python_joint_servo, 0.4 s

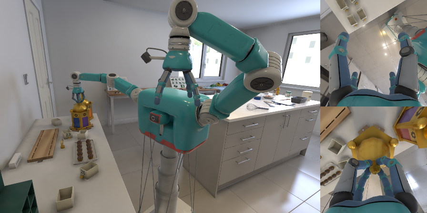R joints 47 107 -55 51 -73 92 -32, 278 -787 233, -3 -4 -100, -99 12 2, 16, tips 0 -13 121, 16 0 122, 0 17 122, -13 0 121. L joints 137 77 -94 88 -50 114 -47, 377 320 482, 0 -1 -100, 0 -100 1, 126, tips 0 73 123, 73 0 123, 0 -73 123, -73 0 123. Torso joints 415. Base. Camera 731 604 577, -69 -67 -27, -70 71 4
right.servo_j([0.823, 1.859, -0.968, 0.897, -1.277, 1.612, -0.554])
right.gripper.move(0.016)
right.move_thumb(0.000, -0.013, 0.121)
right.move_index(0.016, 0.000, 0.122)
right.move_middle(0.000, 0.017, 0.122)
right.move_ring(-0.013, 0.000, 0.121)
left.servo_j([2.392, 1.341, -1.644, 1.530, -0.880, 1.988, -0.816])
left.gripper.move(0.126)
left.move_thumb(0.000, 0.073, 0.123)
left.move_index(0.073, 0.000, 0.123)
left.move_middle(0.000, -0.073, 0.123)
left.move_ring(-0.073, 0.000, 0.123)
torso.move(0.415)
base.move(0.000, 0.000, 0.000)

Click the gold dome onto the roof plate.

right.servo_j([0.841, 1.853, -0.955, 0.887, -1.299, 1.645, -0.556])
right.gripper.move(0.001)
right.move_thumb(0.000, 0.017, 0.095)
right.move_index(-0.027, 0.000, 0.079)
right.move_middle(0.000, -0.026, 0.080)
right.move_ring(0.027, 0.000, 0.081)
left.servo_j([2.393, 1.341, -1.644, 1.528, -0.880, 1.990, -0.817])
